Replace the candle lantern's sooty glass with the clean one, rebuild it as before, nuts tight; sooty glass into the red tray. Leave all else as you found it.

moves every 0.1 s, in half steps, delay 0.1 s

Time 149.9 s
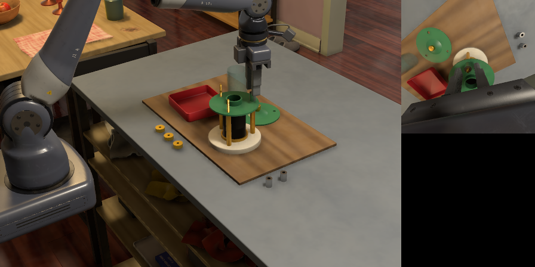C531 R522675584500600501526501404028e444588563

R498516500
hold
R498498498
hold
R500498498500500498472
hold
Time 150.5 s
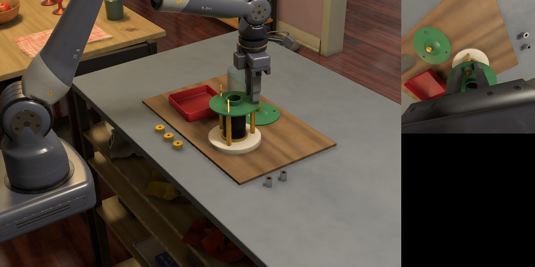C531 R522678584500600501526501404028e445589564

hold
R498500500
hold
hold
R498500498
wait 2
R498484498
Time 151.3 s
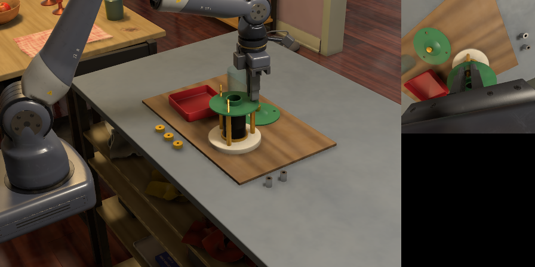C531 R522678584500600501526500404014e445589564

R498466498
R498456498
R498456498
R498454500
R501456494500502500500
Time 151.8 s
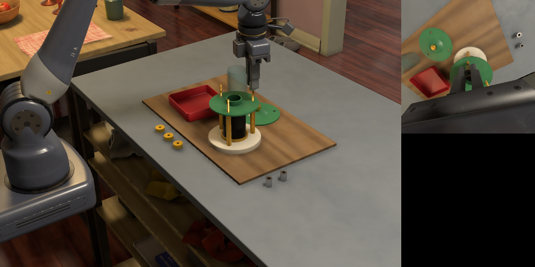C531 R522669584500600500526500404014e443587563

R517484467500506500500
R535516438500510500500
R545542420500514500500
R548554418500514500500
R545562420500514500500
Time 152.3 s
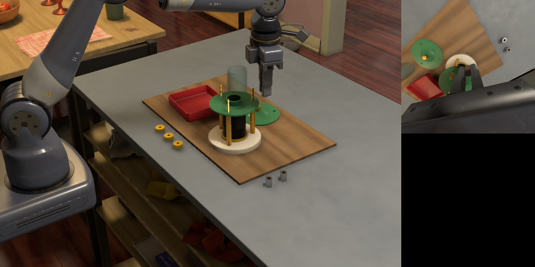C531 R528670573500600501520501402014e447590559

R543564425498514500500
R542568427498516498500
R538574432500516498500
R533580438500514498500
R529584449500512500500
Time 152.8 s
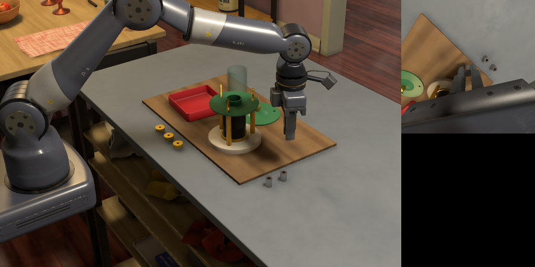C531 R540688553500600500506500400014e460601551

R517576467500510500500
R508562485500508498500
R499542496
R498524500
R498508500
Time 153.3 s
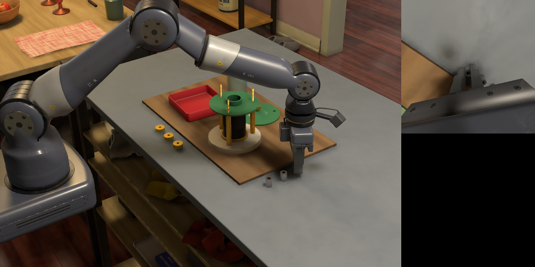C531 R545707545500600500497500400014e468612547

hold
hold
R498500500500500500536
hold
hold
hold
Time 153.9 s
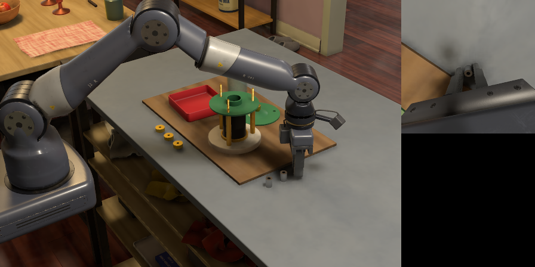C531 R545708546500600500497500400025e468612547

hold
hold
hold
hold
R498486500
R498464498
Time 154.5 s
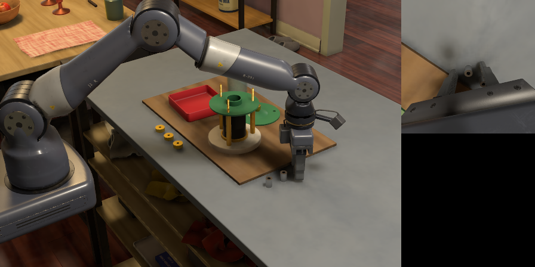C531 R545708546500600500497500400050e468612547

R491442505500498500500
R479424519500496500500
R465418534500492500500
R454422545500492500500
R446428555500492500500
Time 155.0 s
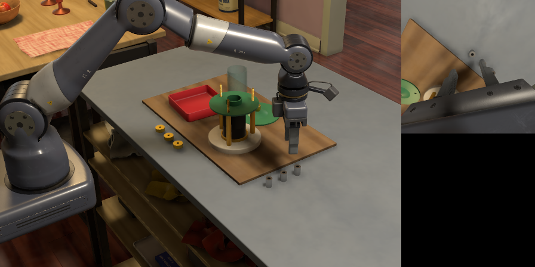C531 R540691551500600500501500400050e462603549

R442430559500490500500
R441434562500490500500
R439440562500492502500
R437444564500492502500
R435448566500490500500
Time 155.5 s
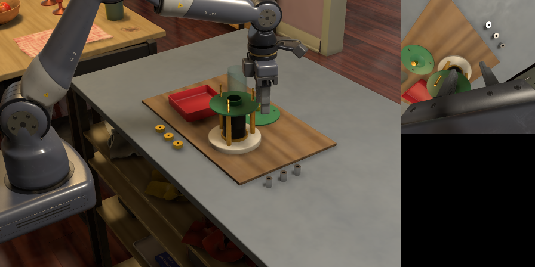C531 R526675566500600500509500400050e446588556

R437462564500490500500
R440480560500492502500
R456500543
R479516519502498500500
R495520505502498500500
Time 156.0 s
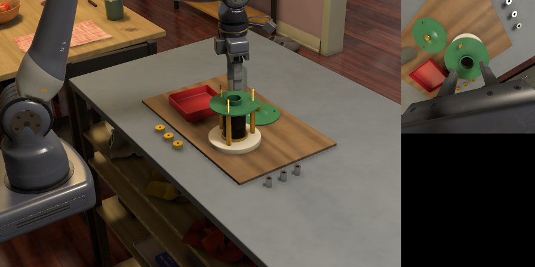C531 R510668582500600500516500401050e433581561

hold
R500502498
hold
hold
R500514498
R500528498
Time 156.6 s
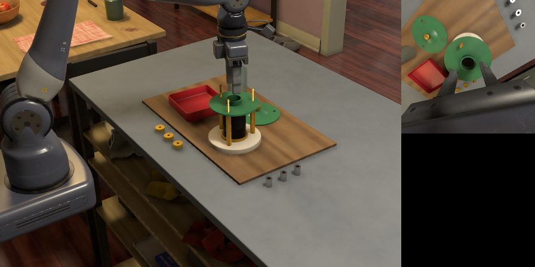C531 R510670582500600500517500401050e433581561

R500534498
R500532500
R498528500
R498520498
R498510498
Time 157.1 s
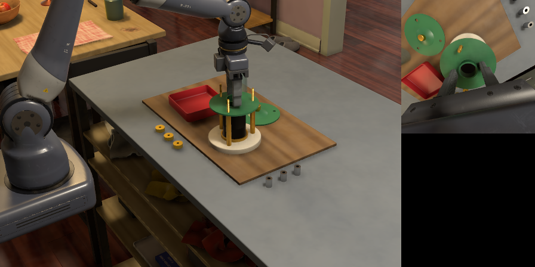C531 R510679582500600500517500401050e436583562

hold
hold
hold
R500498498500500500460
R500498498500500500460
R500498500500500500460
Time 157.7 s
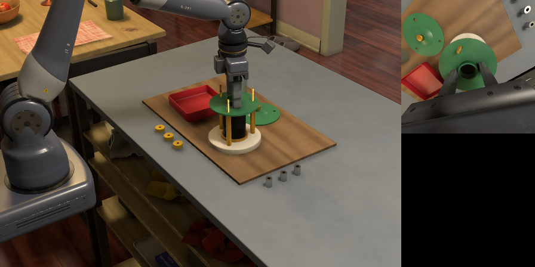C531 R510679582500600500517500401048e437583562

R500500500500500500461
hold
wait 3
R498482498
R498466498
R498458498
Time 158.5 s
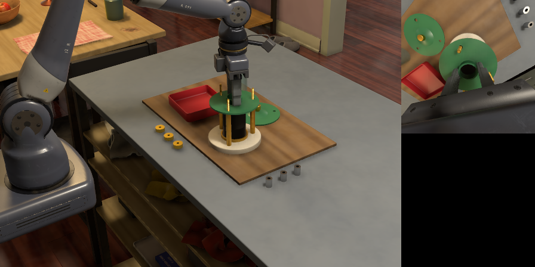C531 R510678582500600500517500401039e436583562

R498458498
R498456498
R500454498
R502444488
R503438469
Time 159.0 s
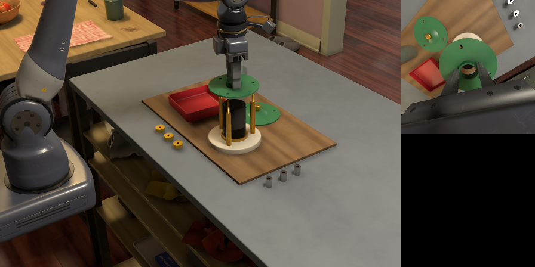C531 R510666582500600500517500401039e433580561

R509464438
R514500409
R519524398
R519534398
R517540400498500500500
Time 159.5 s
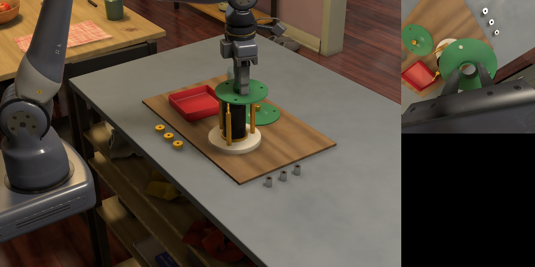C531 R514663561500600501517501401039e432580554

R516542403
R516546405
R516550407
R514556409
R515560411
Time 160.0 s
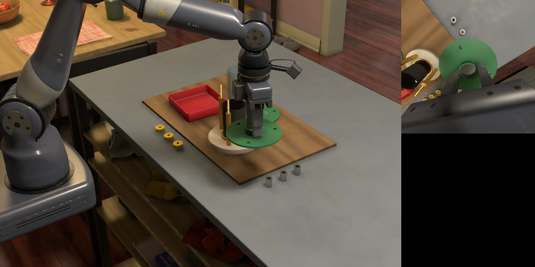C531 R519676535500600500517500401039e440584545

R514564417
R513570423
R512578433
R510584446
R505576467
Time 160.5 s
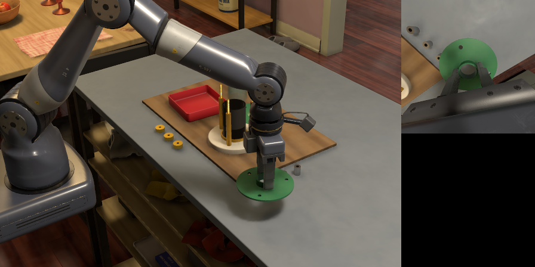C531 R523696515500600500517500401039e451593534

R502560486
R500542498
R498524500500500500500
R496508501
hold
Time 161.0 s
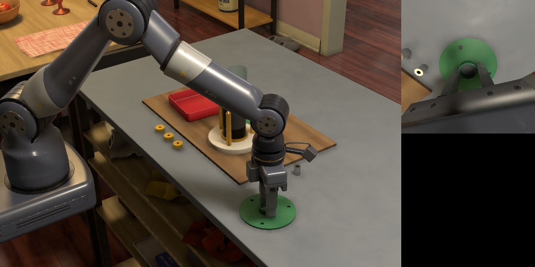C531 R523708511500600500517500401039e457600531

hold
hold
R498500502500500500532
hold
hold
hold
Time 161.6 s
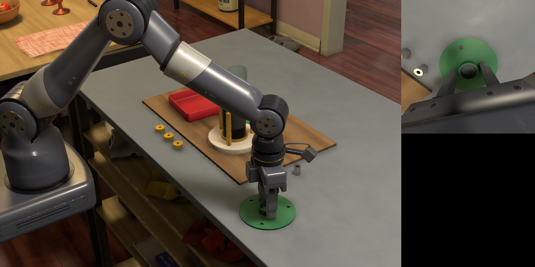C531 R523709512500600500517500401056e457600531

hold
hold
R500486500
R498462500
R494438515
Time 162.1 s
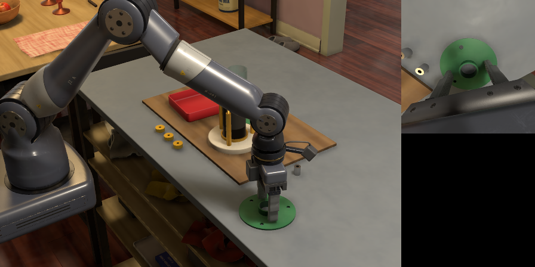C531 R523708512500600500517500401071e457600531

R490420540
R488418565
R484424579
R483432590
R482438592
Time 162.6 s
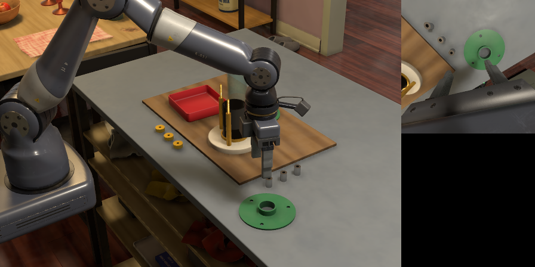C531 R521689524500600500517500401071e447590538

R480444596
R480448598
R481452600
R481456600
R479460602
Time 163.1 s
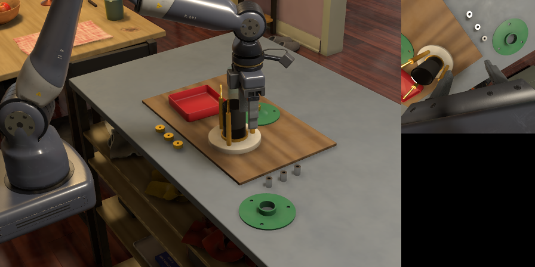C531 R515673553500600500517500401071e438582550

R479464604
R481474600
R482488594
R486506569
R493520535
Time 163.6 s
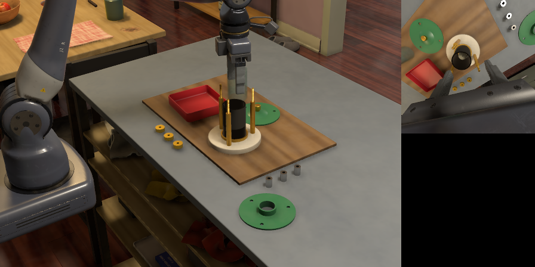C531 R510666580500600499517500401071e433580559

R498522510
R498512500
hold
hold
R499516496
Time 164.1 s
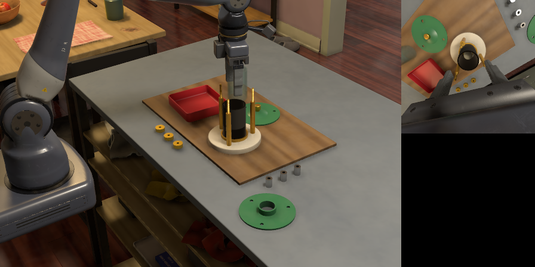C531 R510670583500600500517500401071e434581561

R500536498
R500544498
R498544498
R498548498
R498550498
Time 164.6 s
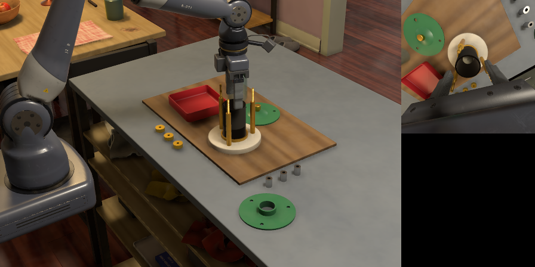C531 R510680582499600500517500401071e437583562

R500542500
R500530500
R500514498
R498504498
hold
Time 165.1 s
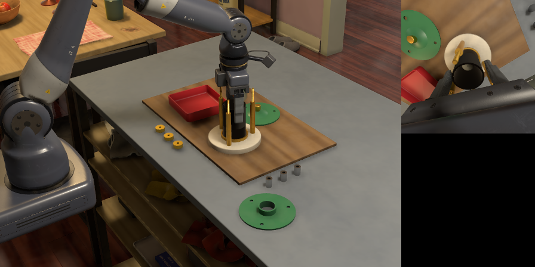C531 R510688582500600500517500401071e441585563

hold
R500498498500500498480
hold
R498498500500500500500
hold
hold
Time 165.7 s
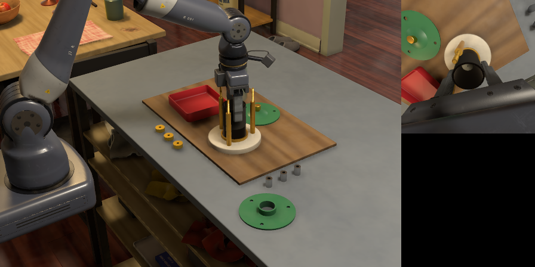C531 R510688582500600500517500401057e440585563

hold
R500474498500500500490
R500446498
R498428498
R498422498
R498416498
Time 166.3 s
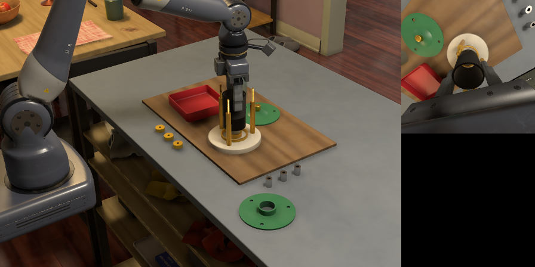C531 R510679582500600500517500401057e437583562

R498412498500496500500
R496400503500490500500
R495392505500486500500
R492390511500484500500
R487394522500484500500
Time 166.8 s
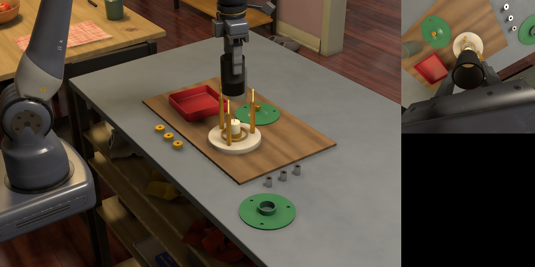C531 R509654583500600500523500403057e429579560

R476414544500484500500
R467438566500484500500
R461486579500484500500
R460532581500482500500
R461562577500482500500
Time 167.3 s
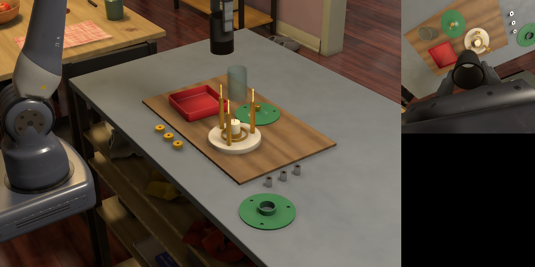C531 R503635597500600499538499407057e425577564

R464576570502484502500
R467584564502484502500
R469588561502482500500
R471588559500482500500
R472590553500484500500
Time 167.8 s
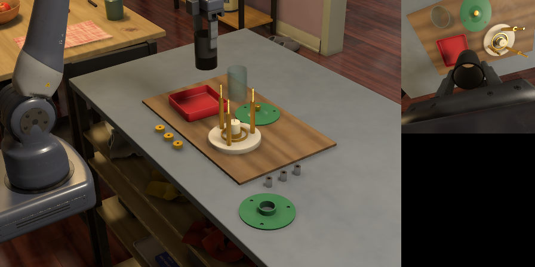C531 R493656616500600500553500415057e424579571

R475590548502484500500
R478586544502486500500
R484568529500490500500
R490546514500494500500
R496520503
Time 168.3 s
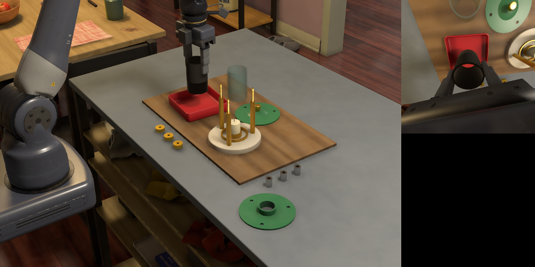C531 R487679628500600499563500423057e428584580

hold
hold
hold
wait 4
R501514496
R503532493
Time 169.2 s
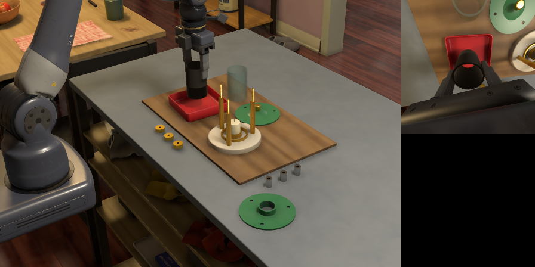C531 R487682629500600500564500423057e429584581

R503536493
R499528494
R499520496
R499514496
hold
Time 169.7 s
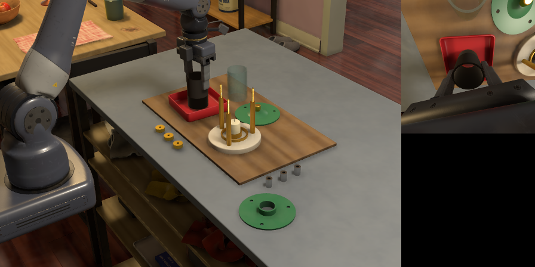C531 R487690628500600500564500423057e432586583

hold
hold
R500500498502498500514
hold
R498498498500500500500
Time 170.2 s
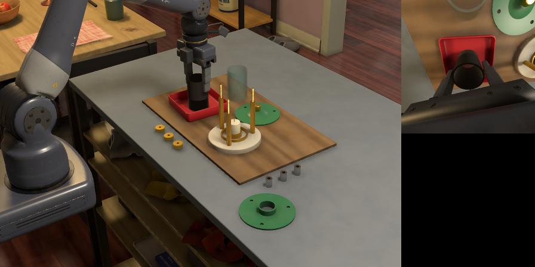C531 R487691628500600500565500424065e432587583

hold
R500486498
R500466498
R500446498
R502436500
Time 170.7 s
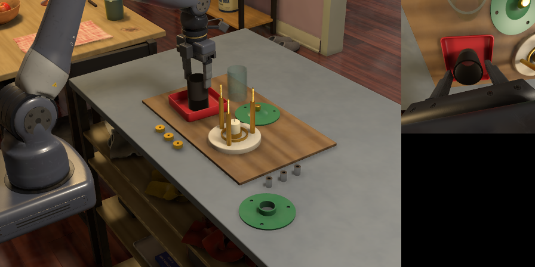C531 R487687628500600500565500424071e431586582

R524444509500502500500
R558464526500504500500
R585488538500506500500
R593498542500506500500
R585504538500504500500
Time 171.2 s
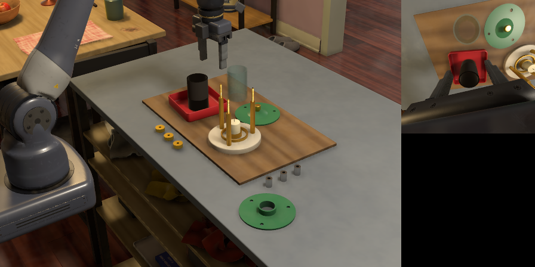C531 R501677634500600500562500422071e436589584

R576510533500504500500
R556514524
R528520512502502498500
R509516503
R500506500
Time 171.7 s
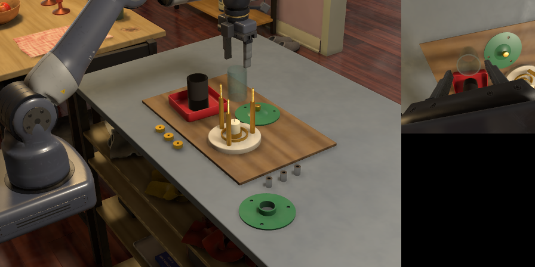C531 R516680641500600500560500420071e449605592

R500500500500500500500
hold
hold
R497514494
R497530492
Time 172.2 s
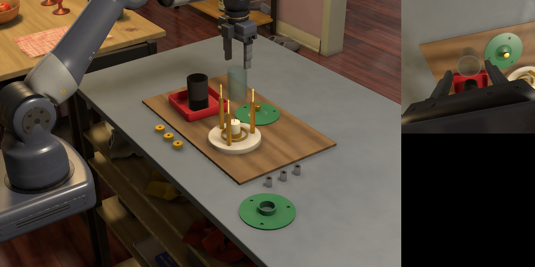C531 R516681641500600500560500420071e449605592

R497538494
R497538496
R498534498
R500522498
R498510498
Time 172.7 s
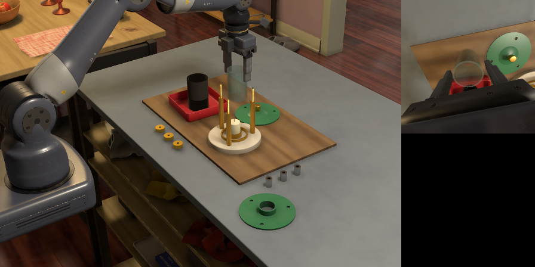C531 R516691641500600500560500420071e450607593

hold
hold
R500498498
R500498498500500500480
hold
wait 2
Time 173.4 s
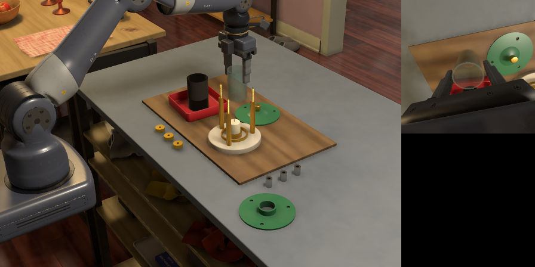C531 R516692641500600500560500420066e451607593

hold
hold
hold
R500500498500500500490
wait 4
R500474498
R499446496
R496422488500504500500
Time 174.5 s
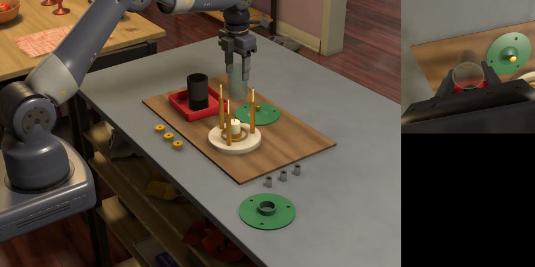C531 R516691641500600500560500420057e451607593

R496416476500510500500
R494418448500516500500
R492426422500520500500
R490434404500522500500
R489440401500522500500
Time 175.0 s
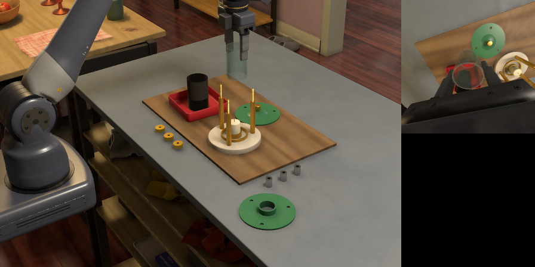C531 R515668628500600500549500413057e445596585

R489446401500522500500
R488450397500522500500
R488454395500522500500
R488458395500522500500
R488464395498522500500
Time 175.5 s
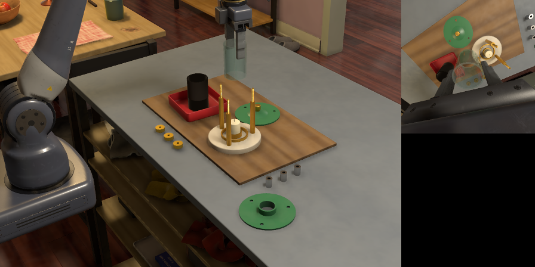C531 R512655601500600501530501405057e436584569

R487472403498520500500
R491494430500514500500
R497514464500508500500
R498514486
hold
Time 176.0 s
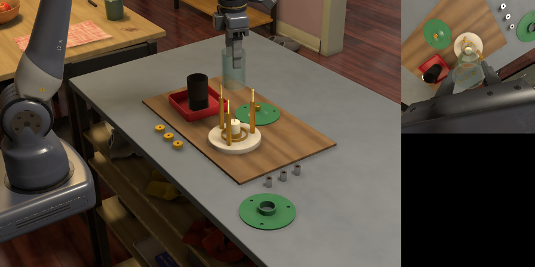C531 R510653582500600500517500401057e430579560

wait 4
R498500500
hold
hold
hold
R500524500
R500550500
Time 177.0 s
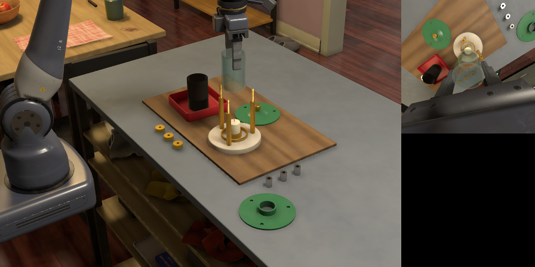C531 R510653582500600500517500401057e430579560

R500570498
R498578498
R498580498
R498574500
R500560500
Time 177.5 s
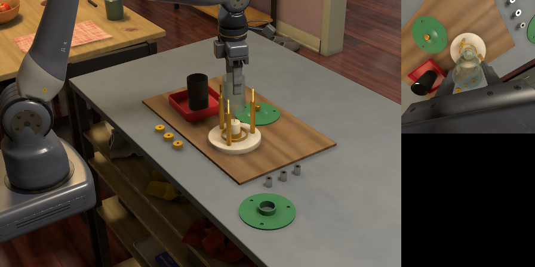C531 R510670582500600500517500401057e434581561

R500544498
R498534498
R498528498
R498516500
hold
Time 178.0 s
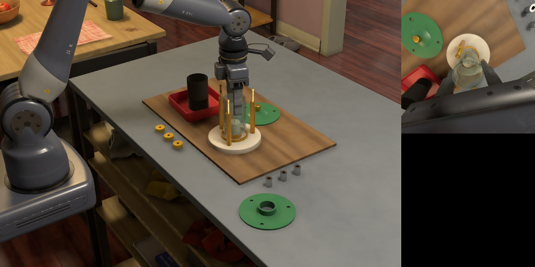C531 R510685582500600500517500401057e439584562

hold
hold
R500500498
R500504498500498500500
R500508498
R500508498
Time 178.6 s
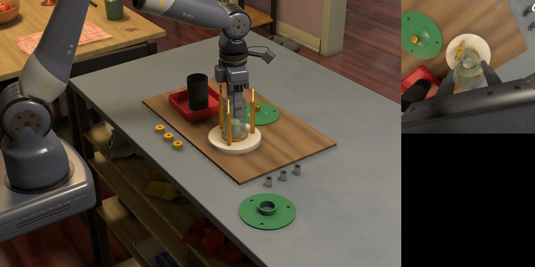C531 R510686582500600500517500401057e439585563

R498508498
R498508498
R498506498
hold
hold
